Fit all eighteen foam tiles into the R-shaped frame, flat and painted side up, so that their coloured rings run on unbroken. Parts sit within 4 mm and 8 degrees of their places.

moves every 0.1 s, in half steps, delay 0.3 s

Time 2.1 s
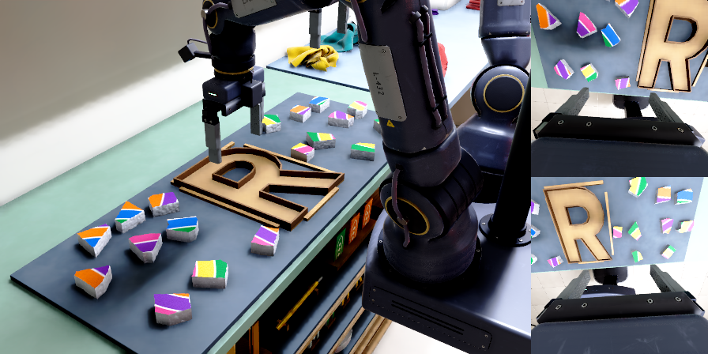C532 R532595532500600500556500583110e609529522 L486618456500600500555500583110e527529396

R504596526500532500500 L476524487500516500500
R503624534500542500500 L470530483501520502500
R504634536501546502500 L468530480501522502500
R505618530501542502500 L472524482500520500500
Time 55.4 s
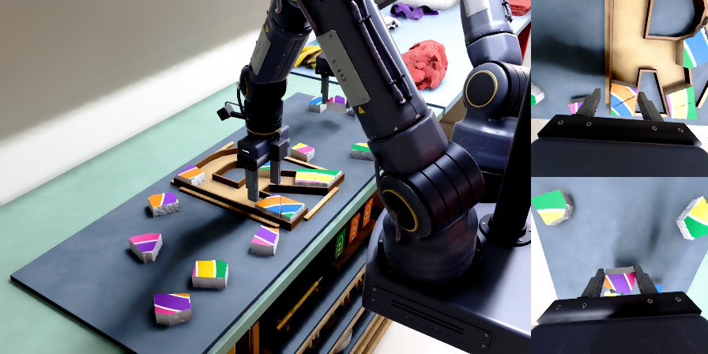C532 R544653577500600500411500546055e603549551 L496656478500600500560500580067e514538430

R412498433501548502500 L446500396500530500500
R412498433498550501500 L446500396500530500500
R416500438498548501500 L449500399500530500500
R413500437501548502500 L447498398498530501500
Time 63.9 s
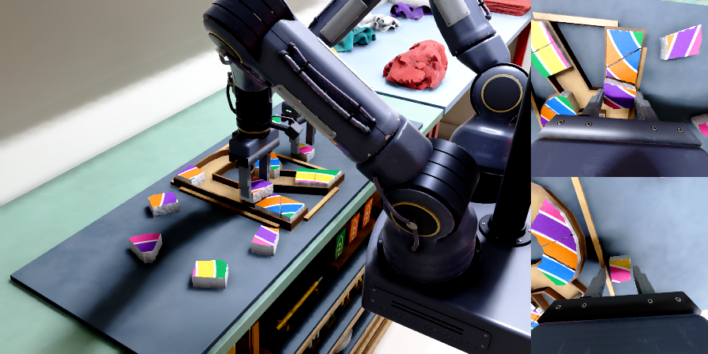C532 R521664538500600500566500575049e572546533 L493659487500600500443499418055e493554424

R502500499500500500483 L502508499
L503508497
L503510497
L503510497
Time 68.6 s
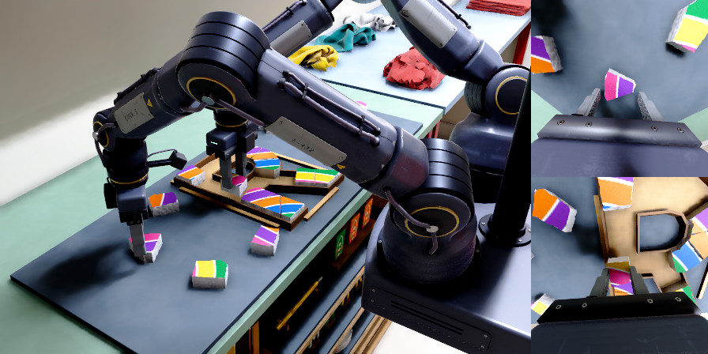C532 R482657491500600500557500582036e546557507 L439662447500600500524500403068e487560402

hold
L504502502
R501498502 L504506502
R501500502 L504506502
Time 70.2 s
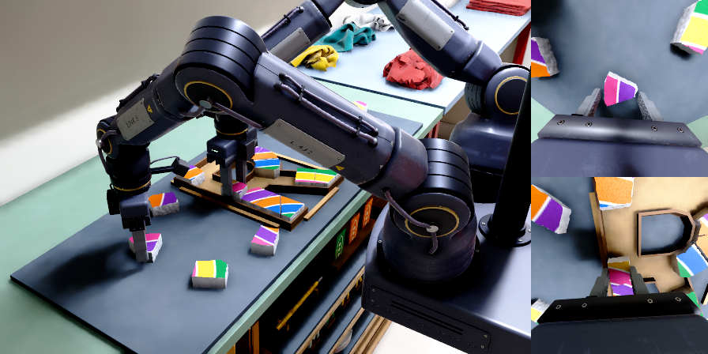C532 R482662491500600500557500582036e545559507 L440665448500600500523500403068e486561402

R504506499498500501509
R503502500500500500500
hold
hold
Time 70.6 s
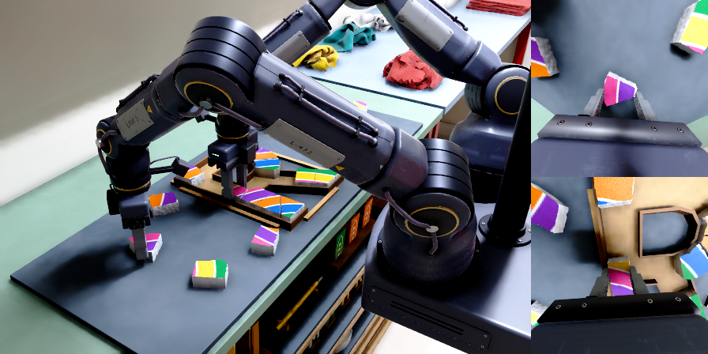C532 R482664491500600500557500582036e544560507 L440665448500600500523500403054e486561402

hold
R503476500 L503476500
R503456500500500500520 L503452500
R507456505 L505440506
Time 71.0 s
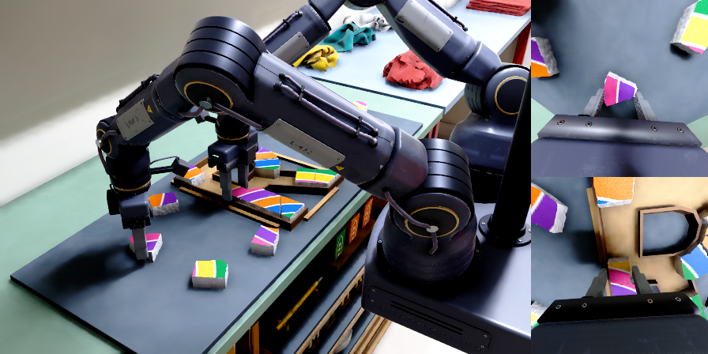C532 R482664491500600500557500582045e544560507 L440665448500600500523500403054e486561402

R514470517 L509444513
R533484545500498500500 L516458534
R554494573500496500500 L525474555500498500500
R567498595500496500500 L532486572500496500500
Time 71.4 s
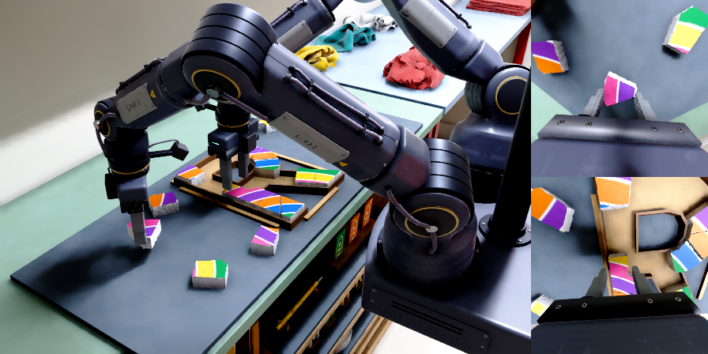C532 R483657492500600500557500582047e547557507 L440656449500600500523500403054e488557401

R574498603500496500500 L535494578500496500500
R578498607500496500500 L536498582500496500500
R578500607500496500500 L537500581
R578500604500494500500 L536498580500498500500
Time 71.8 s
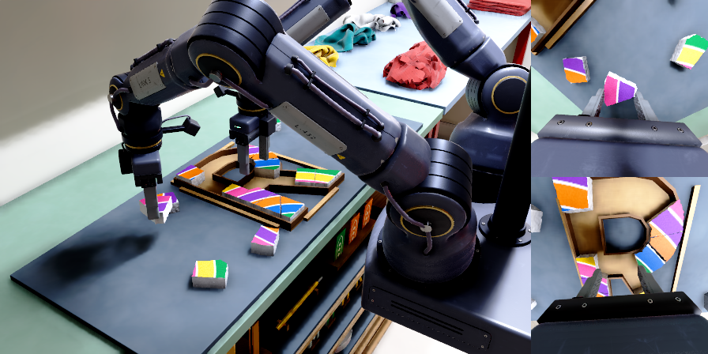C532 R494656508500600500554500584065e555551516 L446651461500600500525500403054e490555406

R579498606e563492556 L536498582500496500500
R578498607500496500500 L537498581
R575500604500496500500 L536498580501498502500
R576498606502496499500 L536498580501496502500
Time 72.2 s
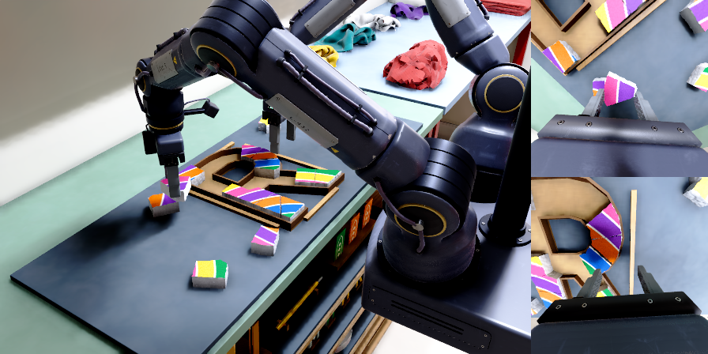C532 R511656531499600500551500586065e568546528 L453651479500600500527500404054e490556418

R575498604502494499500 L535500578
R576500606 L536500580502498499500
R576500606500496500500 L534500581502498499500
R575498604500496500500 L536498580500496500500
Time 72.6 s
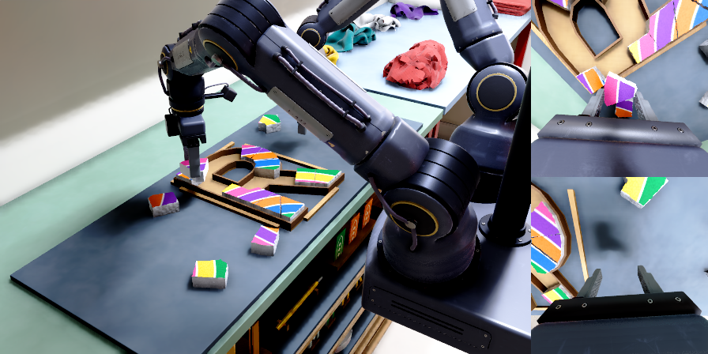C532 R527656554499600500548500587065e582545538 L461651497500600500529500404054e491559430

R575498601502496499500 L535498578501496502500
R575504601502496499500 L533504577
R573510601500496500500 L533510577500498500500
R565518589500496500500 L530516566500496500500
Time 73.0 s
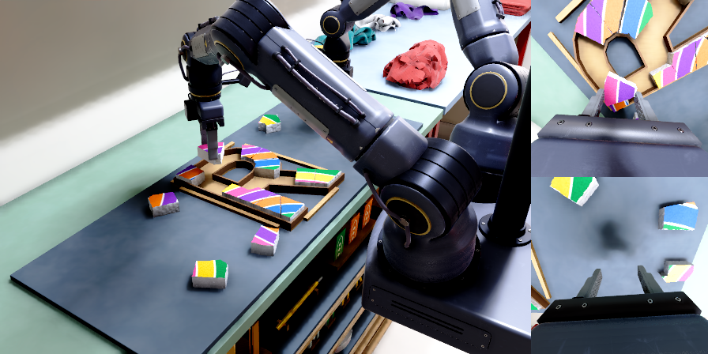C532 R544656578499600500545501589065e593546545 L468651515500600500532500405054e493564444

R550522568502496499500 L523520552
R531518539 L515518530
R516512518 L508514512
L501506502
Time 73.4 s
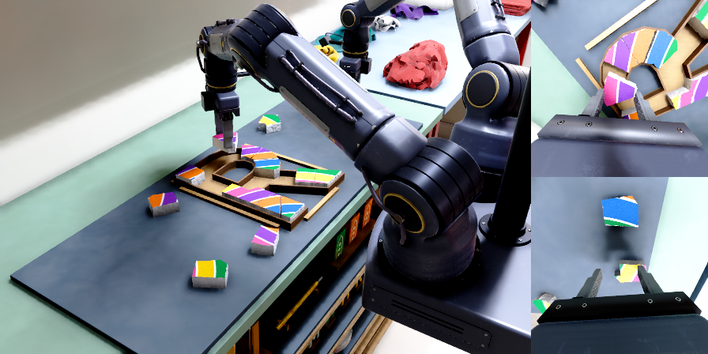C532 R558659599500600499543501590065e600551552 L475654530500600500534500406054e498572458

R502500499
hold
hold
hold
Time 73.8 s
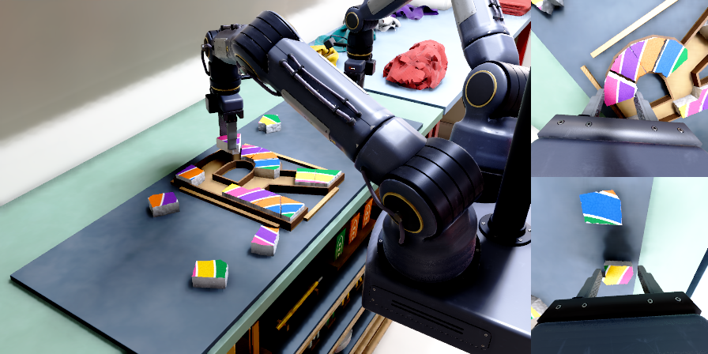C532 R561662603500600500542500591065e601554555 L476657534500600500534500406054e500576462

hold
R498498494 L500498494
hold
hold
L500500497
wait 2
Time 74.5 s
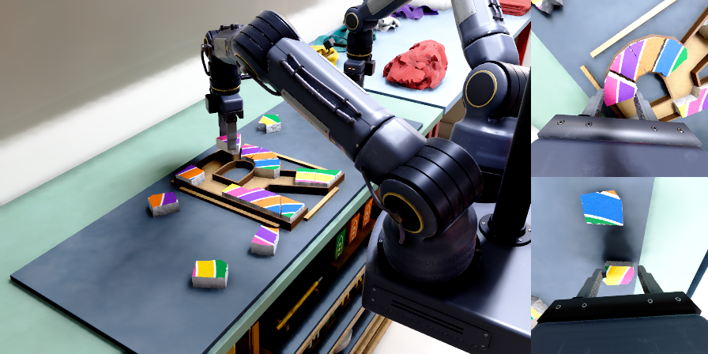C532 R561662602500600500542500591065e601554555 L476657533500600500534500406054e499575461

R500500497 L500502497
R500504497 L500506497
R500506497 L500510497
R500506497 L503510497
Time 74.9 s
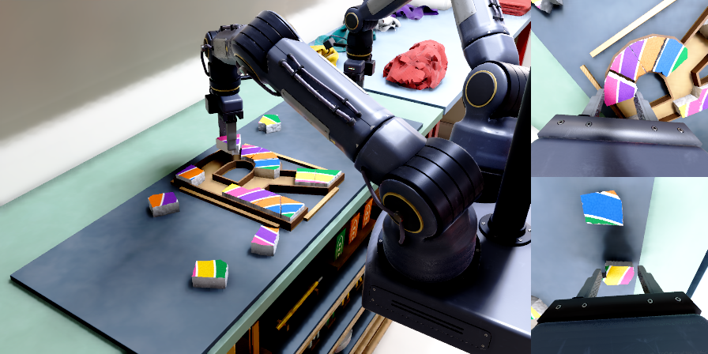C532 R561662602500600500542500591065e601554555 L476657533500600500534500406054e499575461

R500508497 L503510497
R502508499 L502508496
R502508499 L500508497
R500504497 L500508497
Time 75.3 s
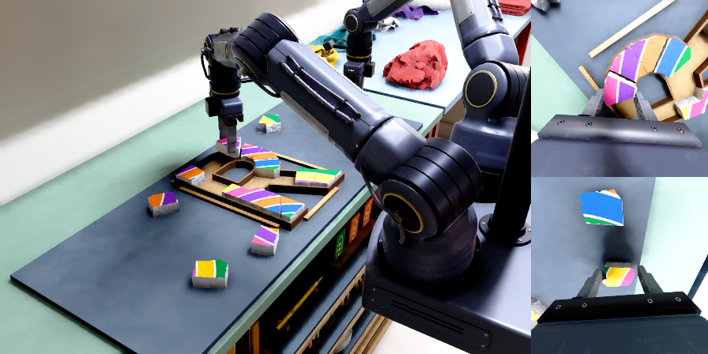C532 R561663602500600500542500591065e600555556 L476659533500600500534500406054e499576462

R502502496500500500484 L500508497
L500508497
R500498497 L500510497
L500510497
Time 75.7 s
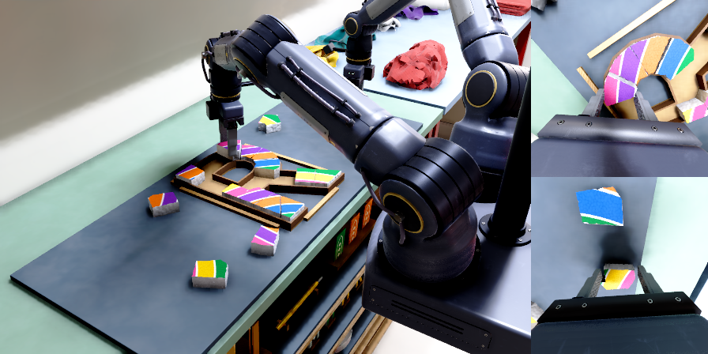C532 R561665602500600500542500591065e600556556 L476661533500600500534500406054e499577462

L500508497500500500510
L500504497500500500509
hold
R500496497501500502495
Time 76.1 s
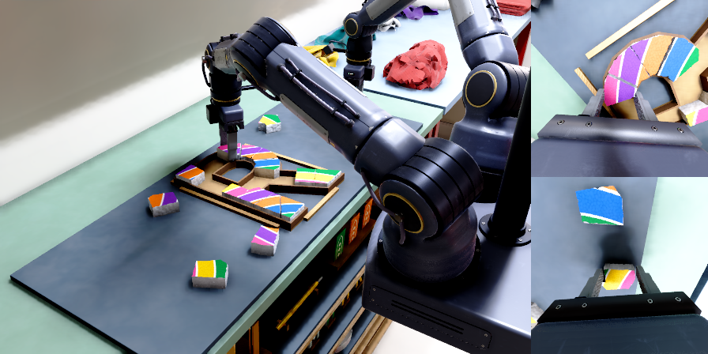C532 R561666602500600500542500591054e600556557 L476663533500600500534500406054e499578462

hold
hold
hold
hold
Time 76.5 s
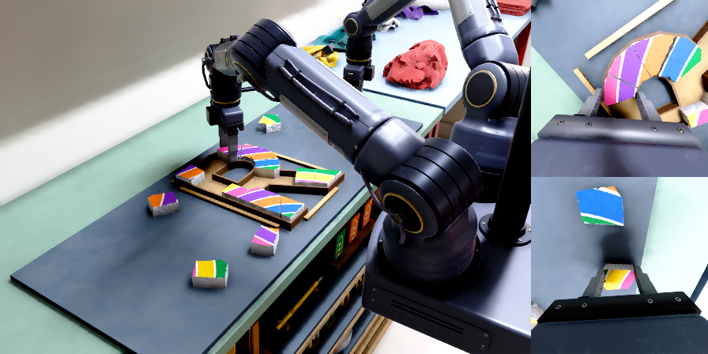C532 R561666602500600500542500591052e600556556 L476664533500600500534500406063e499579463

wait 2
R500476497 L500476497
R499454496 L502456496500498500504
R497442490500502500500 L504456492500496500500e498484488
R489444481499508498500 L506472482500488500500
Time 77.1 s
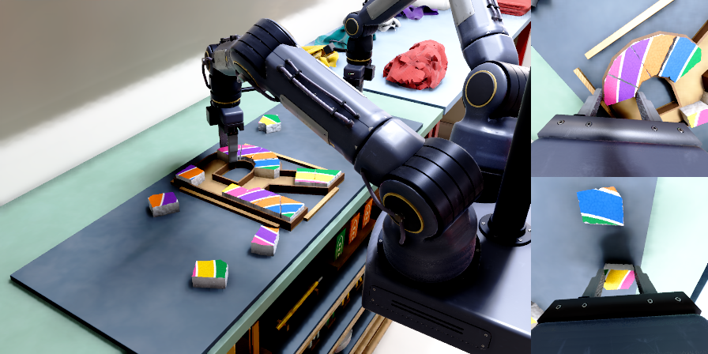C532 R561665602500600500542500591052e600556556 L476664533500600500534500406063e499579463

R470456455499522498500 L509486464500468500500
R452474425500534500500 L516494442502448499500
R437486404500546500500 L523498422502430499500
R429494392500552500500e467480467 L527498414500422500500
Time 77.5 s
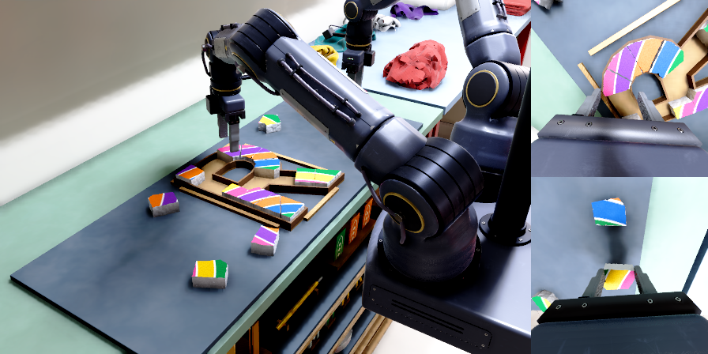C532 R559654600500600500546500589052e602550552 L477656531500600500541500409067e499574460

R427498392500552500500 L526498413500422500500
R425498390500552500500 L527498411500420500500
R428498390500552500500 L526498413499420498500
R428498390498554501500 L527498414499420498500
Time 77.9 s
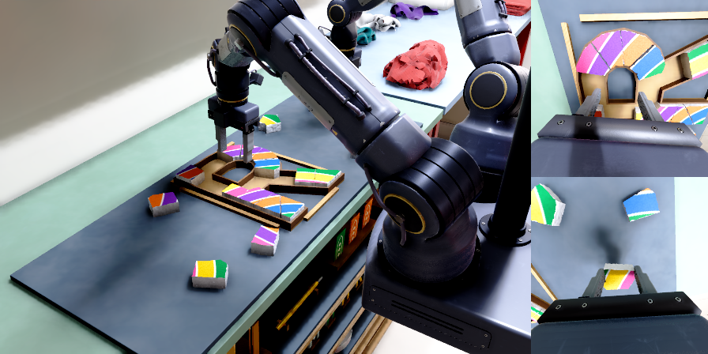C532 R545651579500600500574500567052e596544544 L482656514500600500581501442067e499561449

R427498389498554501500 L528498413500420500500
R427498389500554500500 L527498411500420500500
R428498390500554500500 L526498413499420498500
R425498390500554500500 L527500411499418498500
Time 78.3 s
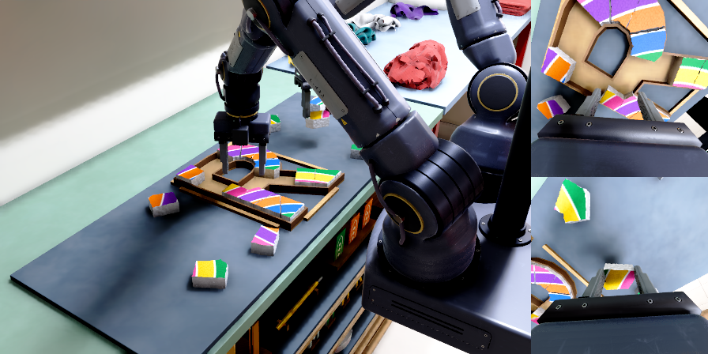C532 R529651556500600500594500534052e586541536 L487656496500600500600500498067e504549439

R425500390500554500500 L527500411500418500500
R427500389500554503500 L527500411500420500500
R427502392500554503500 L527504414500420500500
R431508396500552500500 L527510417499424498500
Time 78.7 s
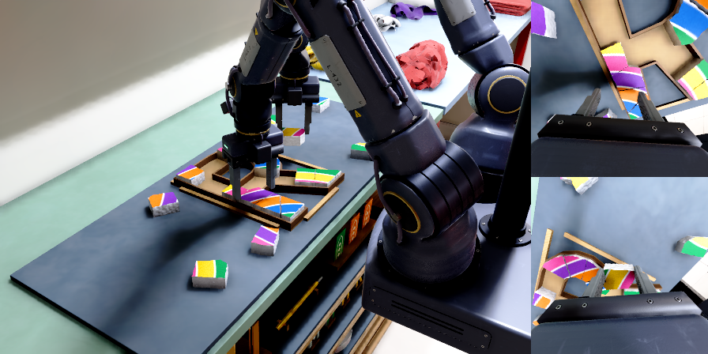C532 R512651532501600500600499494052e572541524 L493656477500600500583500555067e512540430

R439516410500544500500 L523516428499434498500
R451522426500536503500 L519522442500446500500
R471518456500522503500 L513520466500466500500
R489514481498510501500e485514494 L507514484500484500500
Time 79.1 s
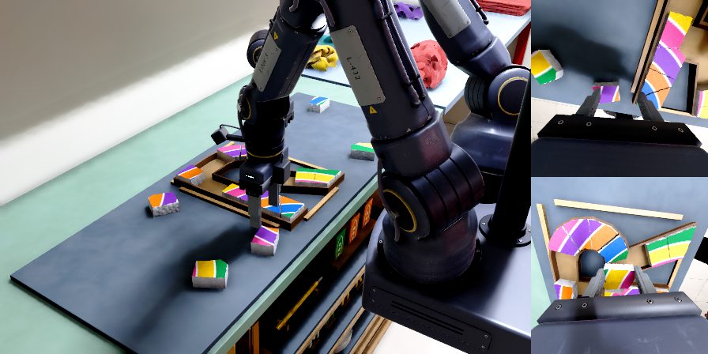C532 R497653509501600500590499456052e559544508 L498658459500600500539500592067e519534422

R498506494e494508505
Re497504503 L504500499
hold
hold
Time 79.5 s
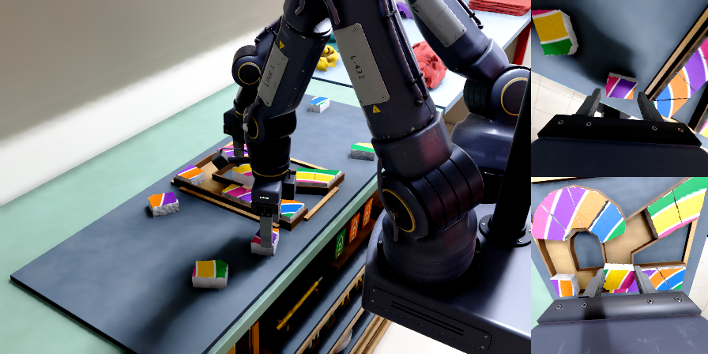C532 R491657501500600500583500444052e552549500 L500662452500600501518499598067e520533422

hold
hold
R504500502 L501500502
L503500503
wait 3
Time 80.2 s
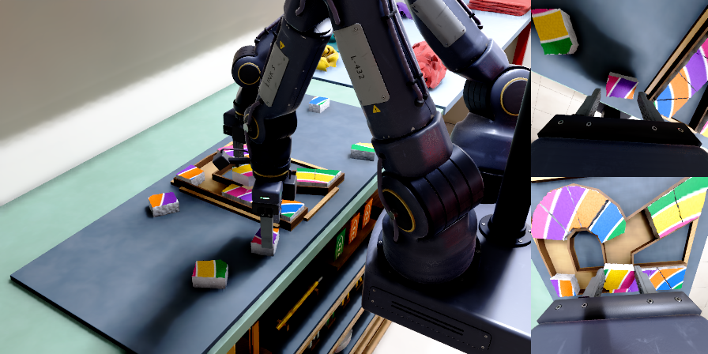C532 R491657501500600499583500444052e552549500 L500662452500600501518499598067e520533422

R501498502 L503502500
L503506500
R501500502502502499500 L503508500
R501506502 L503508500498500501500
R503510500 L504508499
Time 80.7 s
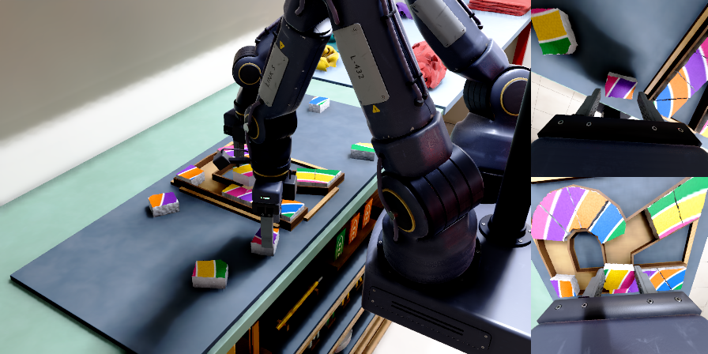C532 R491657501500600499583500444052e552549500 L500662453500600501518499598067e520533423

R503510500 L503506500
R502510496 L502506499
R502510496 L500506500
R502508496 L503504500
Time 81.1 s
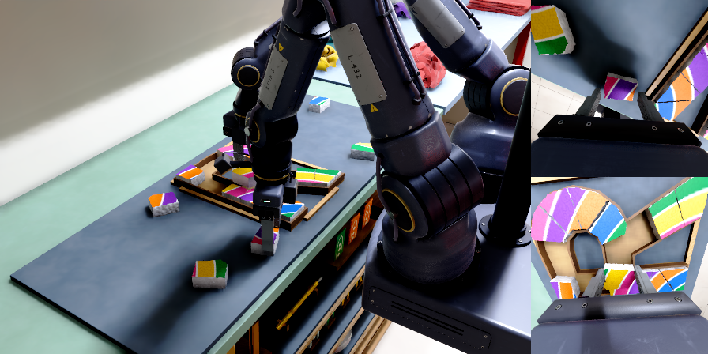C532 R491658501500600500582500443052e551550500 L500664453500600500518500598067e519534425

R502508499 L503500500
R503508500
R503508500 L502498499500500500482
R503508500
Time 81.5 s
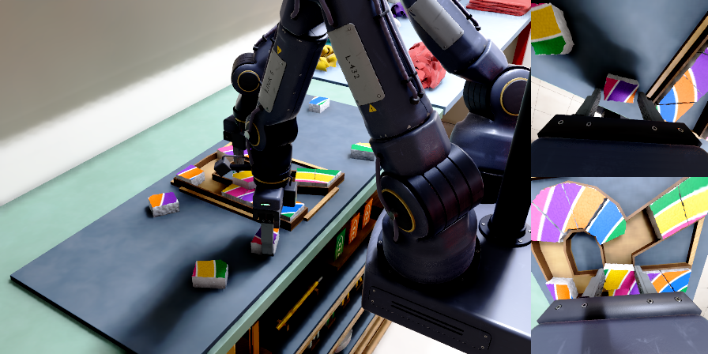C532 R491660501500600500582500443052e550551500 L500666453500600500518500598067e518535427

R501510502
R501510502
R500506500498500501510
R502502499498500501509
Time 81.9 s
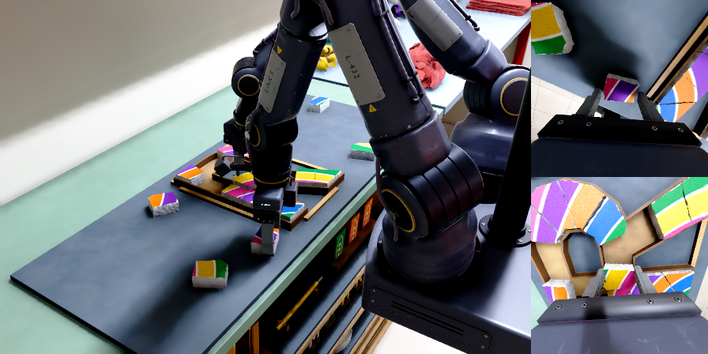C532 R491662501500600500582500443052e549552500 L500666452500600500518500598067e518535426

R503500500
L503500500500500500496
hold
hold
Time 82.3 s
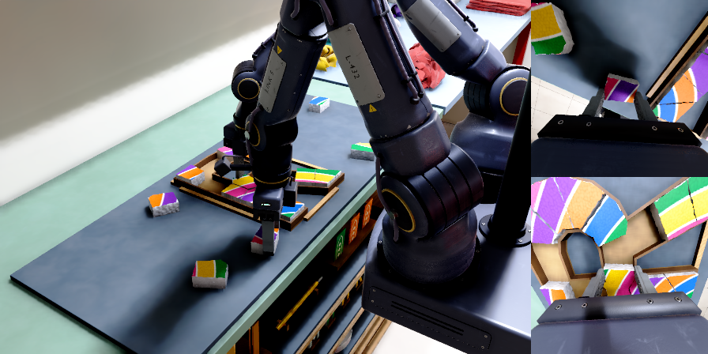C532 R491664501500600499582500443056e549553500 L500666453500600500518500598053e518535426

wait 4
R503476500 L503478500
R503456500501500502518 L503454500
R504456505501496502500 L503442500
R506472516502488499500 L501446502
